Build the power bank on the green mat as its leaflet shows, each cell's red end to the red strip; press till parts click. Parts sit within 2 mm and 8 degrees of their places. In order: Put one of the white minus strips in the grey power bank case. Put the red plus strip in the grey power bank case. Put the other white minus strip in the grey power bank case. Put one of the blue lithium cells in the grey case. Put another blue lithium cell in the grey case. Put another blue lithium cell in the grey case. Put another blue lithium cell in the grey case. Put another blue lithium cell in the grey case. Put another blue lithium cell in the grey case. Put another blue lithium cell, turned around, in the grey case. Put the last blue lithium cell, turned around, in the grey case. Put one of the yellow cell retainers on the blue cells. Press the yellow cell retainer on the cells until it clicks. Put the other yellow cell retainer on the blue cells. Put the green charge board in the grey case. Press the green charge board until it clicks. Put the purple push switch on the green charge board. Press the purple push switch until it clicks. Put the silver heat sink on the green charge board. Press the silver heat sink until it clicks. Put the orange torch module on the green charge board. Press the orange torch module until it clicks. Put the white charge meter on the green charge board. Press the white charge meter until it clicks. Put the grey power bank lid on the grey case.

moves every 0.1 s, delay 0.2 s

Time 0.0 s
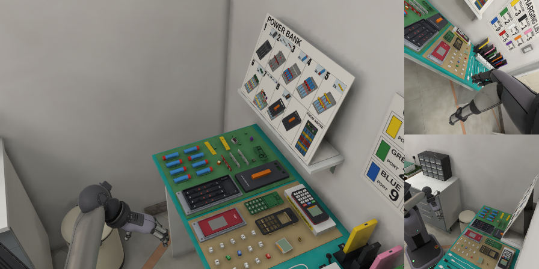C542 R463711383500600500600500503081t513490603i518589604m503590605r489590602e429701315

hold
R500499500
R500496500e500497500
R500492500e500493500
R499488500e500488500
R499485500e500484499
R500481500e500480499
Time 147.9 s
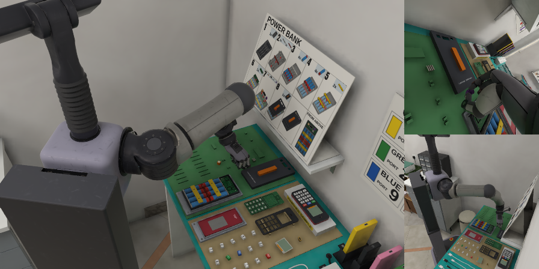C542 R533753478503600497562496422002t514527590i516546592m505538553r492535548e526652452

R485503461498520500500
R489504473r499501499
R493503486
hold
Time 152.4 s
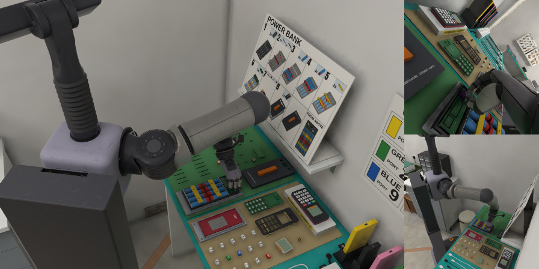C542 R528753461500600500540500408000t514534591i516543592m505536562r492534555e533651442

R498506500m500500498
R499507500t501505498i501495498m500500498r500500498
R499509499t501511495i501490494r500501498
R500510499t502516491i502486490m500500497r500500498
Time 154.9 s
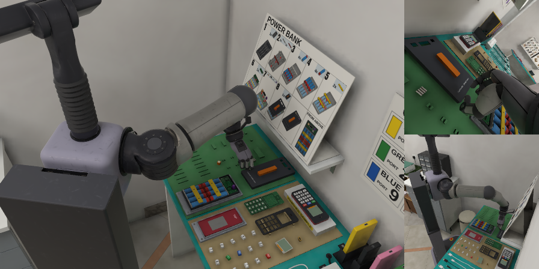C542 R542752488509600504546499411011t514523590i514556591m505536562r492534555e524656455

R513517524
R509514516
R504508508
hold
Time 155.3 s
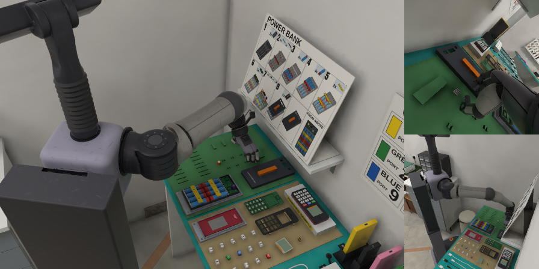C542 R548758499510599505547500412011t514523590i514556591m505536562r492534555e517666461

hold
hold
R503503500501500499500
R507507501
R506510501
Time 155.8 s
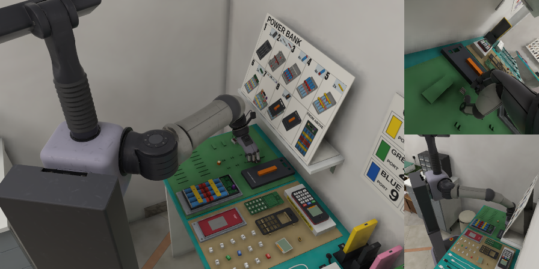C542 R548758499510599506547500412011t514523590i514556591m505536562r492534555e517668462

R503510500500501499500
R500507500
R499504499
hold
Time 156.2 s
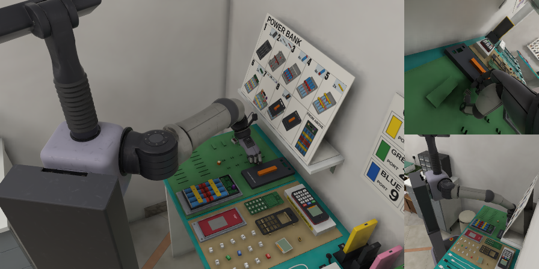C542 R550762500511599506547500411010t514523590i515555591m505536562r492534555e514673463

Ri500501501
hold
Ri500501501
hold
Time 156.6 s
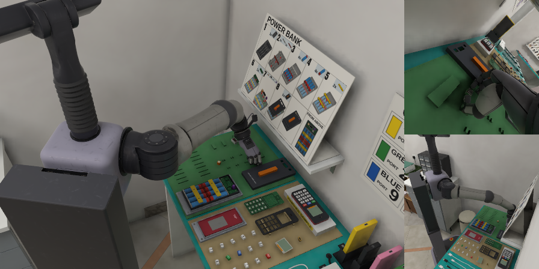C542 R550763500512599506546500411011t514523590i514556592m505536562r492534555e514673463

Rt500504500i500496500
Rt500505500i500495500
Ri500494499
Ri501494500
Ri501495500
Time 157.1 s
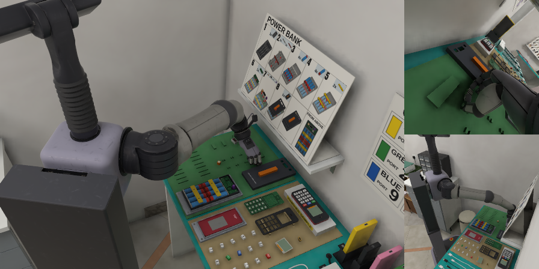C542 R550763500512599506546500411005t514527590i515552592m505536562r492534555e514673462

Rt500498500i500499500
Rt500499499i500498498
Rt501503498i501497497m500500497r500500498
R499498499
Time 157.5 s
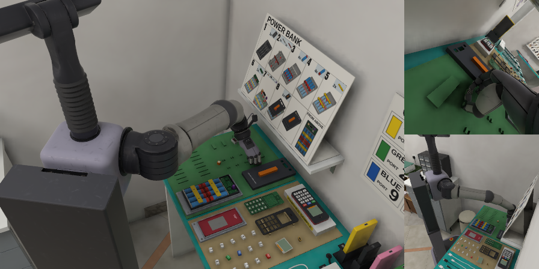C542 R550763500512599506546500411004t514526590i515549592m505536562r492534555e514673462

R498489498t501505499i501496499r500500497
R496480495m500500497
R488475483500501500500t500504499r500500498
R478476469499502500500t500504498i500495498m500500497r500500498
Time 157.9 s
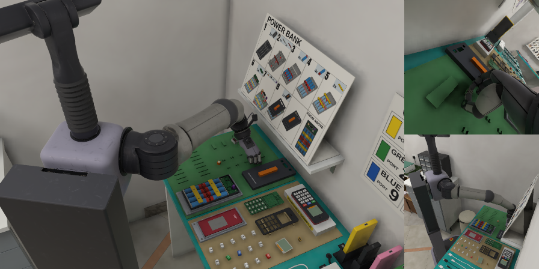C542 R550759499512599506546500411002t515528590i516548592m505537558r492534552e516669462

R470481457498504499500t500505498m500500497r500500498
R466488452498506499500r500500498
R464494450498506499500
R464497449497506500500m500501498r500501498
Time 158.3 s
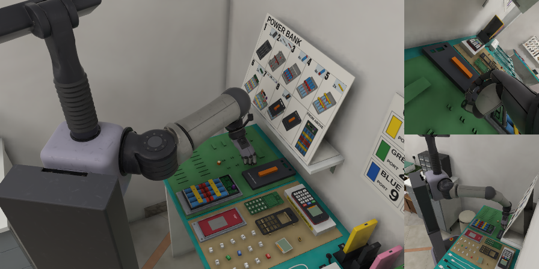C542 R541753486513599504543498410002t514528590i515548592m506537555r492534550e524656455

R465499450497506500500
R467501453497506500500
R473503462
R481505472m500500499r500501499
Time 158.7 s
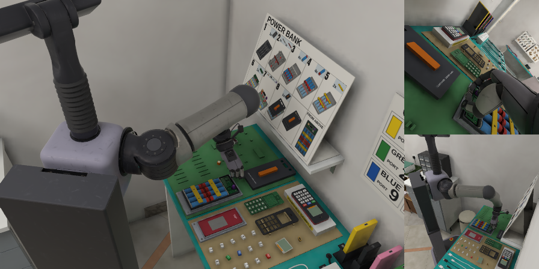C542 R529753468514599501536496407003t514528590i515548592m506538553r492535548e528651450

R489504485
R495502493
R498500498
hold
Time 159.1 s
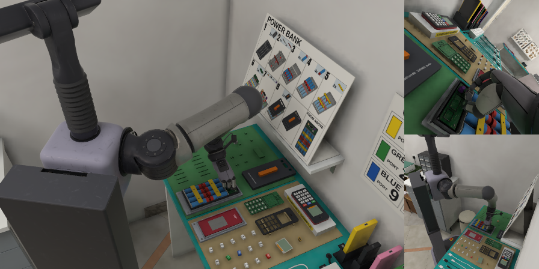C542 R524754461513599500535495406003t514528590i515548592m506538552r492536547e529651449

hold
R499503500
R499507500499499500500
R499509500
R499508500500499500500
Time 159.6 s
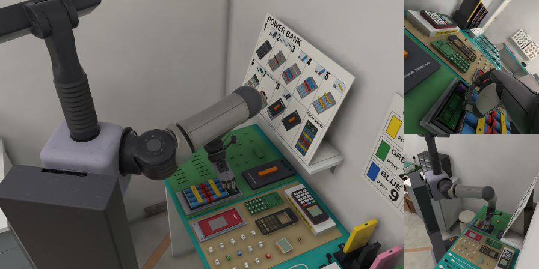C542 R524755461513599499535495407003t514528590i515548592m506538552r492536547e528652449

R499505500
hold
hold
Rt501503499i501496498
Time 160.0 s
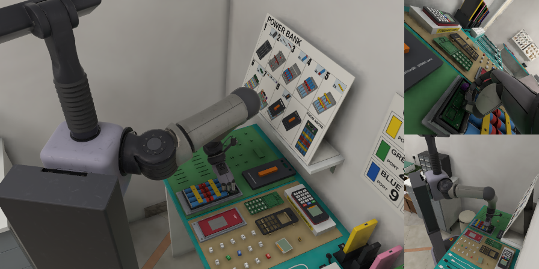C542 R524757461513599499536495407003t514528590i515548592m506538552r492536547e528653450

Rt500501500i500499500
Rt500499500i500501500
Rt500498500i500502500
Rt500497500i500503500
hold
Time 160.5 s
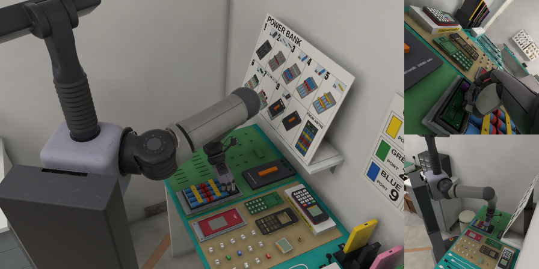C542 R524758461513599499536495407005t514526590i515549592m506538552r492536547e528653450

Ri499503500m500500501r500500501
Rt500501500m500499505r500499504
hold
R499496499m500500505r500499505
R499494499500500501500m500500505r500499504
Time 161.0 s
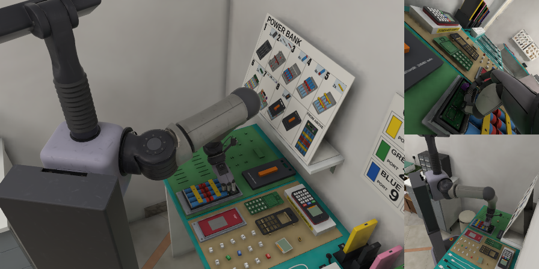C542 R524758461513599499536495407007t514525590i515553592m506537555r492535550e528653450

R500492499500498507500m500500505r500499504
R500493499501496513500
R500495499501496512500
hold
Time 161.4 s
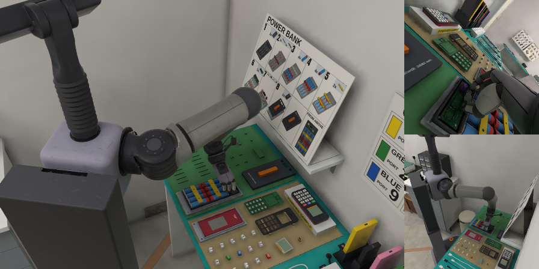C542 R524756461508600499537496407007t514526590i515553592m506536561r492534555e530652447

hold
hold
Rt500503501i501495500
Rt500504501
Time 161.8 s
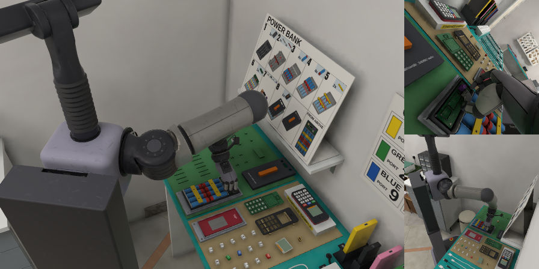C542 R524755461500600500540500408007t514526590i515553592m506537562r492534555e532651444

Rt500504500i501494499
Rt500503500i500494500
Rt500503500i500495500
Rt500503500i500495500
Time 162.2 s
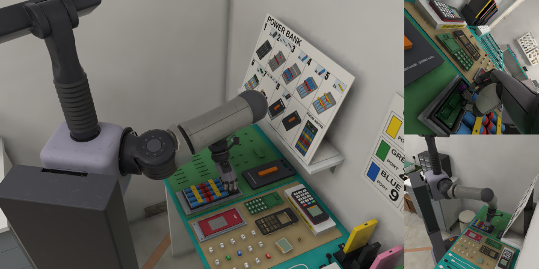C542 R524755461500600500540500408000t514529591i516548592m506537562r492534555e532651444

Rt500503499
Rt500504499i500498499
Rt500504500
Rt500504500
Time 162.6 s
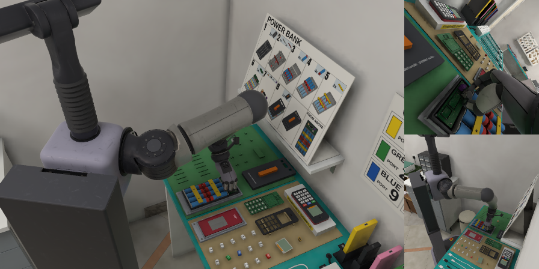C542 R524755461500600500540500408000t514532590i516543592m506537562r492534555e532651444

R500500499t500501499i500497499
R500502499t501501498i501496498m500500498r500501498
R499504499m500500497r500500498
R499506500t501502499r500500497
R499507500m500500497r500500498
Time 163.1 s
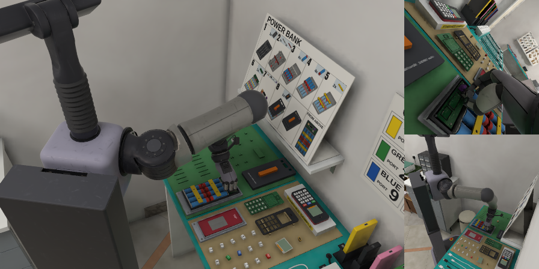C542 R524756461500600500540500408000t514533590i516542592m506537561r492534554e532652445

R499508500t501508496i501493496
R499510500t502513493i502488492m500500498r500501498
R499511500t502515491i503486490m500500497r500500498
R499514500i502487492r500500498
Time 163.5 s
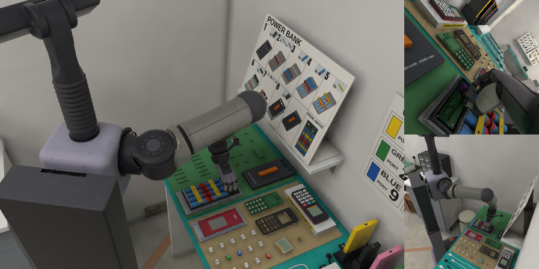C542 R524757461501600500540500408000t515533589i517542590m506537558r492534552e531652445

R500500501t502515492m500500497r500500498
Rr500500498
Rm500501498r500501498
R499501500i503487491
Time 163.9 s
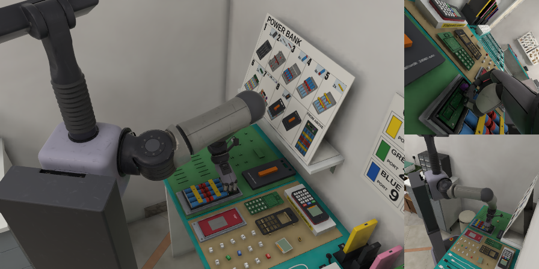C542 R524756461500600501540501408000t515534589i517541590m506537555r492534549e531652445

hold
Rr500501499
Ri503488491
R498501499t501506496i501496496m500499502r500500502
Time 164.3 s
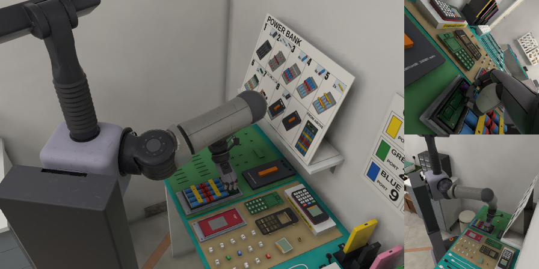C542 R524756461500600500540500408000t514534590i516542590m506538553r492536547e531652445

R498497500t500495501i499508500m500497505r500498505
R498488501t500489501i498514501m500499508r500499505
R497482507500498500500t500488502i498513502r500499505
R494484519500492500500t500492501r500499504
R491492529500486500500m499501502
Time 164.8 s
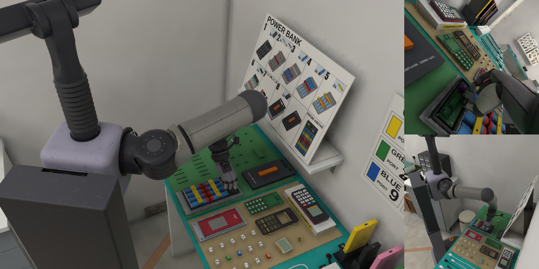C542 R524753462500600500541500409006t514526590i515553591m506536560r492534553e532650444

R491497530499482500500
R492500526499480500500
R493500523500479500500
R493500524501479500500
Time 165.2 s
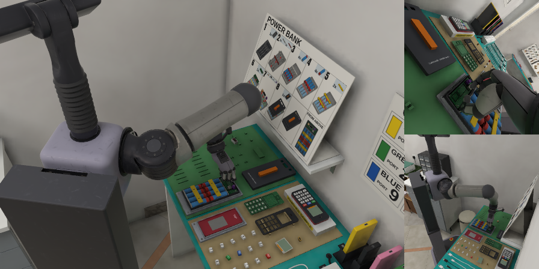C542 R521751473500600499561499421011t514523591i514556592m505537562r492533555e527649451

R492501527501479500500
R492501527500479500500
R492501526500479500500
R493502524500481500500
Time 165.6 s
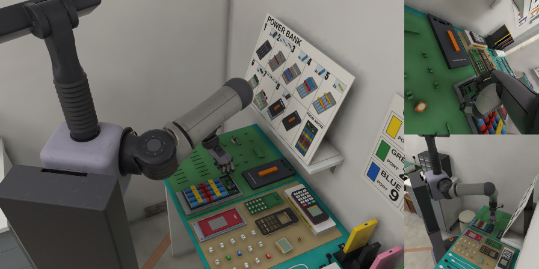C542 R519752481500600500577500437011t514523591i514556592m505537562r492533555e522649457

R493507525500487500500
R493512525500493500500
R493515523
R494514517501499500500
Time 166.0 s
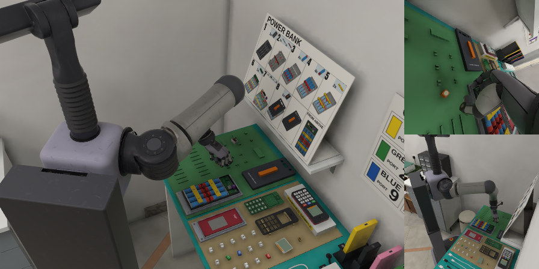C542 R516754490500600499588500452011t514523591i514556592m505537562r492533555e517652462

R496508509
hold
hold
hold
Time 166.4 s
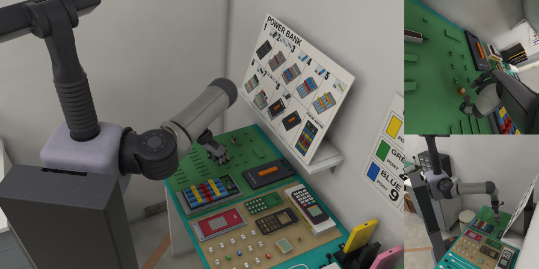C542 R515758495500600500588500453011t514523591i514556592m505537562r492533555e514655465

R501504502500499499500
R504508505
R504510504
R502510502
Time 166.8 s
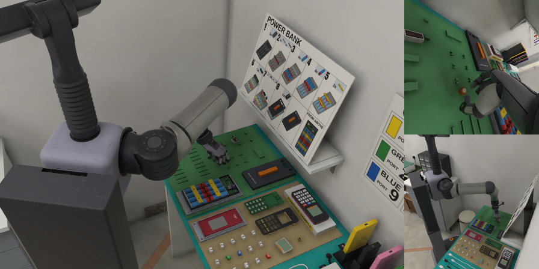C542 R516760496500600500588500453011t514523591i514556592m505537562r492533555e513657465

hold
R499503500501500500500
hold
hold
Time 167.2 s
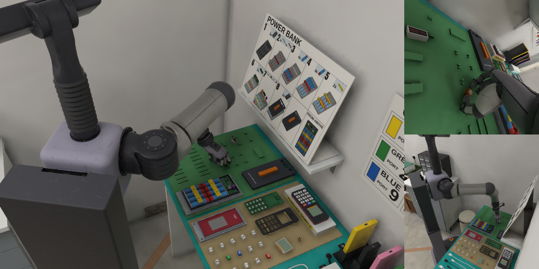C542 R516762496500600500588500453011t514523591i514556592m505537562r492533555e512659466

hold
Rt500505500i501495500
hold
Ri501495500
Ri500495500
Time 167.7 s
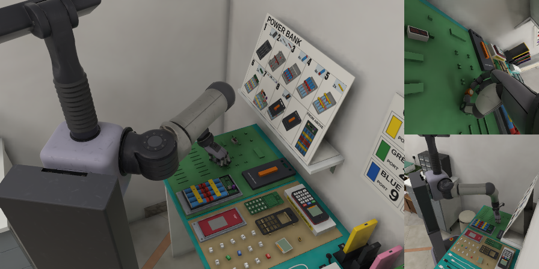C542 R516763496500600500588500453007t514526591i515553592m505537562r492533555e512659466

Ri500495500
Rt500498500
Rt500499498i500498498
Rt501503497i501497497m500500497r500500498
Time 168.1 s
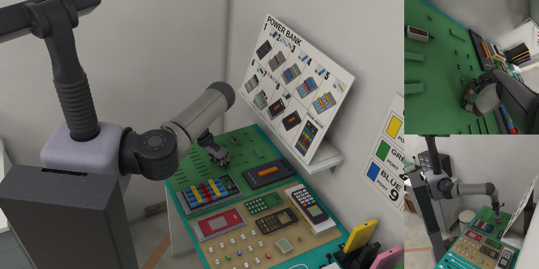C542 R516762496500600500588500453004t514527591i515549593m505537562r492533555e512659466

R499494499
R499485497t501505499i501496499r500500497
R500479494500503499500t500504499m500500497
R501480490499508499500r500500498
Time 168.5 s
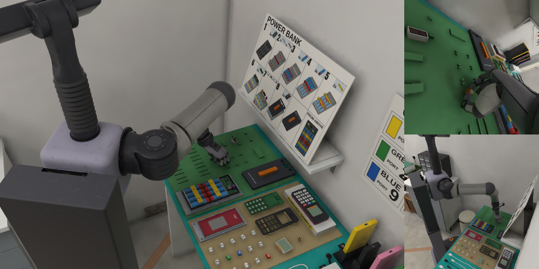C542 R516760496500600500588500453003t515527590i516548591m505537559r492533553e513657465

R502484485499514499500t500505499i500495498m501500497r500500498
R503488482499517499500m501500497r500500498
R503491480499520499500
R504492480499520498500m500500498r500500498
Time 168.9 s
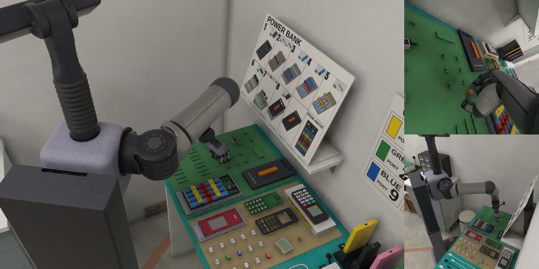C542 R517755491501600500581499441002t514527590i515548592m506537556r492533551e516653462

R503494480498521499500
R503496481498521499500m500501498r500501498
R503498483498521499500
R503499483498520499500
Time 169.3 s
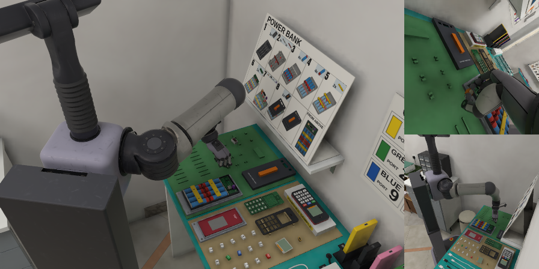C542 R519752484502600497563497423002t514527590i515548592m506537554r492534549e519653459

R503499484498520499500
R502500485499519499500r500501499
R502501484499515499500
R503503481
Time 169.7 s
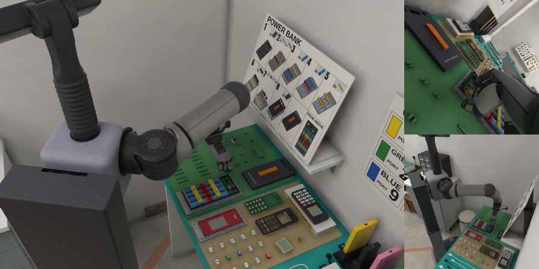C542 R520752479502600495542494409003t514527590i515548592m506538553r492535548e522654457

R503504482
hold
hold
R499499499
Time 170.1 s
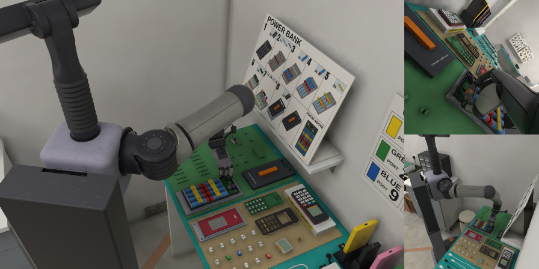C542 R522754473502600494535494407003t514527590i515548592m506538553r492535547e525654454

hold
hold
R500504499500499501500
R500508499500498501500
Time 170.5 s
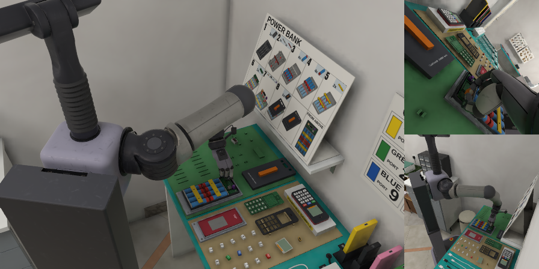C542 R522754473502600494535494407003t514527590i515548592m506538553r492535547e525654454

R500509499
R499507500501499500500
R499504500
hold
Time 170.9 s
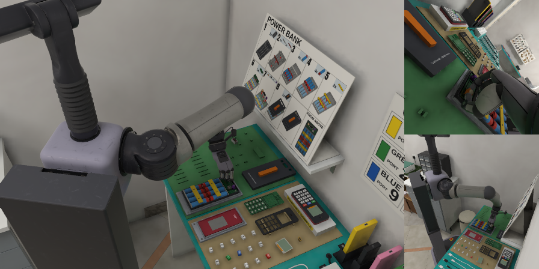C542 R522757473501600494537494407003t514527590i515548592m506538553r492535547e525656455

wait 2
Rt500502499i500497498
Rt500501500i500499500
Rt500498500i500502500
Rt500497500i500503500
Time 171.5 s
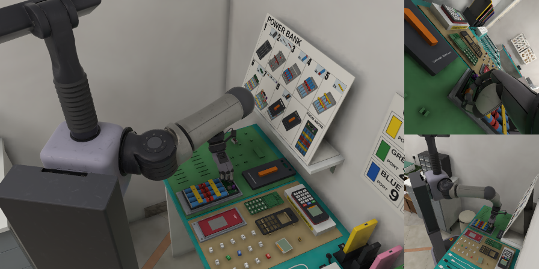C542 R522757473502600495537495407003t514527590i515548592m506538553r492535547e525656455

Rt500496500i500503500
hold
Rt500501500i499503500m500499504r500499503
Rm500498506r500499504
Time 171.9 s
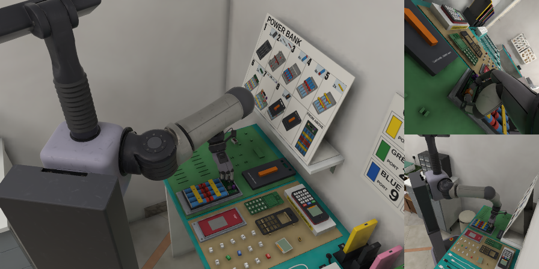C542 R522757473502600495537495407009t514523591i515551592m506538553r492535547e525656455

R499497500m500498506r500500506
R499494500m499500505r500499505
R499492499501499500500m499501504r500499504
R499491498504497501500i500500499
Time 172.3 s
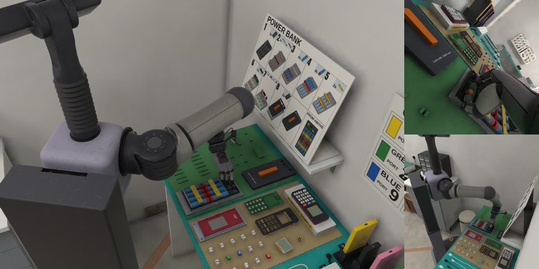C542 R522757473502600495537495407007t514525591i515553592m506536559r492534552e525656454

R498493498505497502500
hold
R499498500
hold
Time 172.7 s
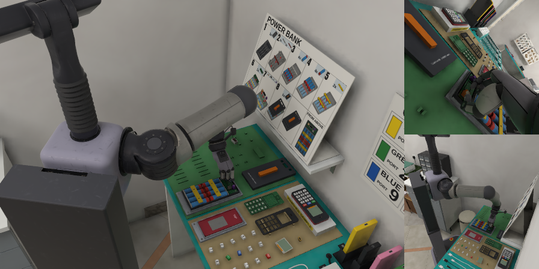C542 R522754472500600499540499408007t514525591i515554592m505537562r492533555e527653452

hold
hold
Rt500503500i500496500
Rt500504500i500495500
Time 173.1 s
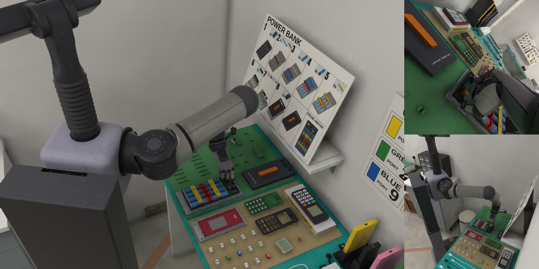C542 R522754473500600499540500408007t514525591i515554591m505537562r492533555e527653452

hold
Ri500495500
Rt500502500i500495500
Rt500502500i500495500
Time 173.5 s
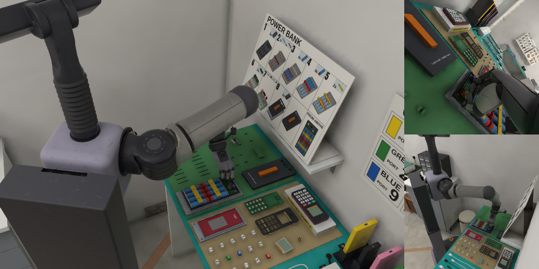C542 R522754473500600499540500408001t514529591i515549592m505537562r492533555e527653452

Rt500503500i501495500
Rt500504500
Rt500504500
Rt500504500i500498499
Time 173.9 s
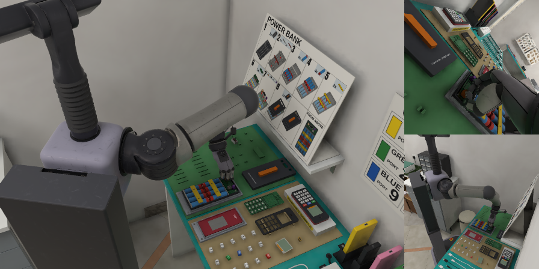C542 R522754473500600499540500408000t514532591i516544592m505537562r492533555e527653452

R499500499t500501499
R499502499t501502498i501496497m500500499r500501499
R499504499i501496498m500500497r500500498
R499505500r500500498
R499506500501499500500m500500497r500500498
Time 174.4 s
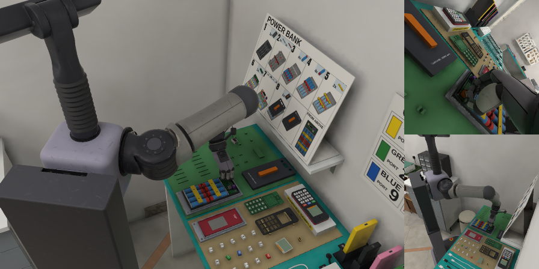C542 R522755472500600499540500408000t514534590i516543591m505537561r492534554e527653452

R499508500t501508497i501493496
R499510500t502513493i502488492m500500498r500500498
R499512500t503515491i503486491m500500497r500500498
R499513500t503515492r500500498
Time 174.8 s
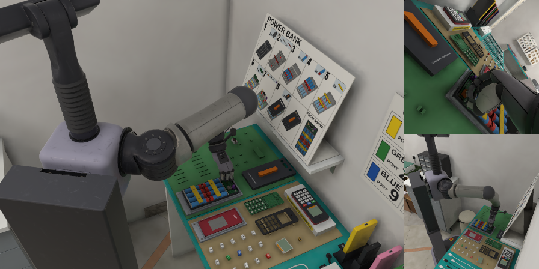C542 R522756472500600501540500408000t514534589i516542590m505537558r492534552e527654452

R500500501m500500498r500500498
Rm500500498r500500498
hold
Rt503515491m500501498r500501498
